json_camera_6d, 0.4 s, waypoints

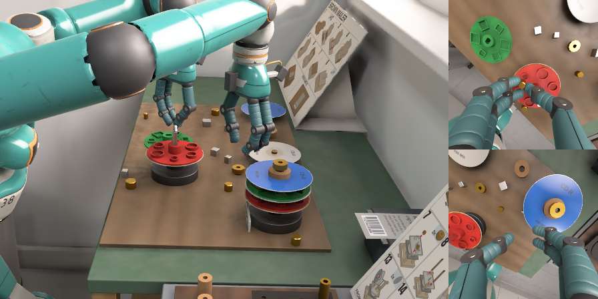R 34 -17 1002, -6 90 43, 60 37 -70, 30, tips 0 -24 145, 12 23 146, -12 23 146. L -103 -66 1170, -7 88 48, 75 36 -55, 1, tips 0 9 146, 12 -12 148, -12 -6 146. Base. Camera 567, 5 -90 -43
{"right": {"position": [0.034, -0.017, 1.002], "rotation": [0.796, -0.220, 0.564, 0.603, 0.375, -0.705], "gripper": 0.030, "thumb": [0.000, -0.024, 0.145], "index": [0.012, 0.023, 0.146], "middle": [-0.012, 0.023, 0.146]}, "left": {"position": [-0.103, -0.066, 1.170], "rotation": [0.655, -0.319, 0.685, 0.752, 0.362, -0.551], "gripper": 0.001, "thumb": [0.000, 0.009, 0.146], "index": [0.012, -0.012, 0.148], "middle": [-0.012, -0.006, 0.146]}, "base": [0.000, 0.000, 0.000]}

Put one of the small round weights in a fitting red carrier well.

{"right": {"position": [0.035, -0.017, 1.002], "rotation": [0.800, -0.219, 0.559, 0.598, 0.375, -0.709], "gripper": 0.030, "thumb": [0.000, -0.024, 0.145], "index": [0.012, 0.023, 0.146], "middle": [-0.012, 0.023, 0.146]}, "left": {"position": [-0.106, -0.039, 1.178], "rotation": [0.655, -0.316, 0.687, 0.752, 0.361, -0.551], "gripper": 0.000, "thumb": [0.000, 0.005, 0.144], "index": [0.012, -0.006, 0.145], "middle": [-0.012, -0.006, 0.146]}, "base": [0.000, 0.000, 0.000]}
